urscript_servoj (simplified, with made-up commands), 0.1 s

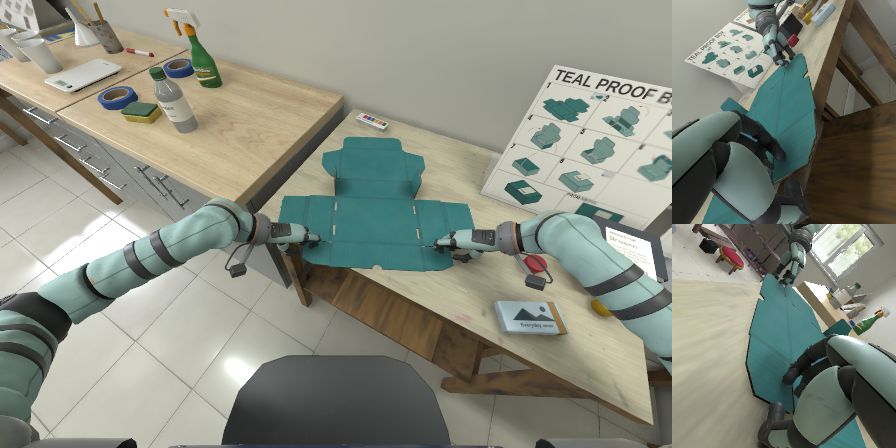R joints 8 60 -10 115 113 -67 -31, 394 -253 1, 8 21 -98, 36 91 22, 12, tips 13 22 90, 14 57 91, 5 37 62. L joints 36 51 -44 116 88 -53 -10, 409 72 -1, 7 -25 -97, -24 93 -26, 12, tips 14 -22 91, 15 -57 92, 5 -37 62. Torso joints 231. Base. Head 0 48. Camera 141 -1 503, 56 0 -83, 0 -100 0
right: servoj([0.1428, 1.0519, -0.1808, 2.0000, 1.9663, -1.1694, -0.5481])
right: rq_move(218)
right: set_thumb([0.013, 0.022, 0.090])
right: set_index([0.014, 0.057, 0.091])
right: set_middle([0.005, 0.037, 0.062])
left: servoj([0.6317, 0.8845, -0.7700, 2.0250, 1.5408, -0.9217, -0.1817])
left: rq_move(217)
left: set_thumb([0.014, -0.022, 0.091])
left: set_index([0.015, -0.057, 0.092])
left: set_middle([0.005, -0.037, 0.062])
set_torso([0.231])
set_base([0.000, 0.000, 0.0000])
set_head([0.0010, 0.8361])

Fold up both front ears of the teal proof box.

right: servoj([0.1518, 1.0422, -0.1936, 2.0051, 1.9475, -1.1623, -0.5350])
right: rq_move(217)
right: set_thumb([0.014, 0.022, 0.091])
right: set_index([0.014, 0.057, 0.092])
left: servoj([0.6387, 0.8727, -0.7763, 2.0256, 1.5252, -0.9257, -0.1637])
left: rq_move(215)
left: set_thumb([0.014, -0.021, 0.090])
left: set_index([0.014, -0.056, 0.092])
left: set_middle([0.005, -0.037, 0.063])
set_base([0.000, 0.000, 0.0002])
set_head([0.0022, 0.8357])
